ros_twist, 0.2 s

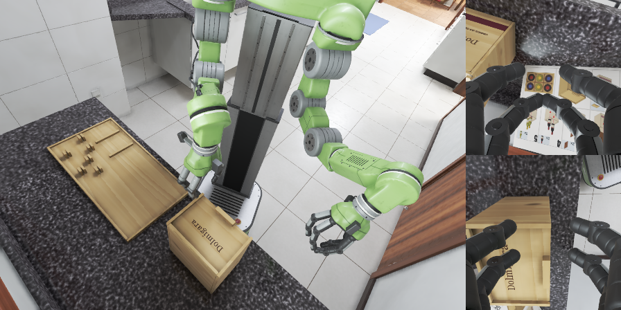R 538 -16 281, 3 -1 -100, -93 36 -3, 53, tips 18 -34 146, 18 35 146, -18 35 146, -18 -35 147. L 561 336 255, 36 -30 -88, 21 95 -24, 33, tips 18 23 147, 18 -26 147, -18 -5 147, -18 4 146. Base. Camera 890 113 874, -63 -11 -77, -34 93 15

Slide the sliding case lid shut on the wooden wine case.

right_twist: {linear: {x: -0.016, y: -0.027, z: 0.003}, angular: {x: 0.00, y: 0.00, z: 0.00}}
right_gripper: {position: 0.053}
right_thumb: {thumb_x: 0.000, thumb_y: 0.000, thumb_z: 0.000}
right_index: {index_x: 0.000, index_y: 0.000, index_z: 0.000}
right_middle: {middle_x: 0.000, middle_y: 0.000, middle_z: 0.000}
right_ring: {ring_x: 0.000, ring_y: 0.000, ring_z: 0.000}
left_twist: {linear: {x: 0.001, y: 0.002, z: -0.001}, angular: {x: 0.00, y: 0.00, z: 0.00}}
left_gripper: {position: 0.034}
left_thumb: {thumb_x: 0.000, thumb_y: 0.000, thumb_z: 0.000}
left_index: {index_x: 0.000, index_y: 0.000, index_z: 0.000}
left_middle: {middle_x: 0.000, middle_y: 0.000, middle_z: 0.000}
left_ring: {ring_x: 0.000, ring_y: 0.000, ring_z: 0.000}
cmd_vel: {linear: {x: 0.000, y: 0.000}, angular: {z: 0.00}}
